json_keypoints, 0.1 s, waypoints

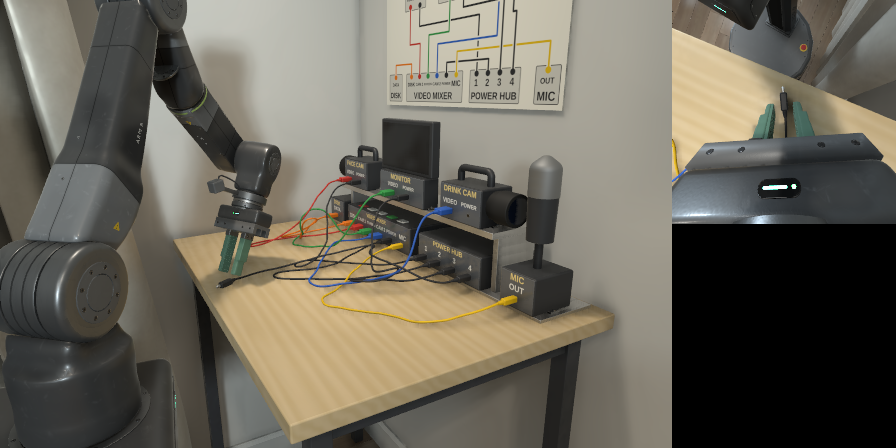R 295 310 34, -37 -26 -89, -58 82 0, 26. Base. Camera 207 -629 375, 30 91 -27, 95 -32 -3
{"arm": {"points": [339.4, 341.6, 140.8, 308.2, 291.2, 34.0, 281.7, 328.6, 33.9]}, "base": [0.0, 0.0, 0.000]}

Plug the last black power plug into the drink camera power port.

{"arm": {"points": [332.6, 335.2, 123.0, 301.9, 285.0, 16.0, 275.3, 322.2, 15.9]}, "base": [0.2, 0.0, 0.000]}
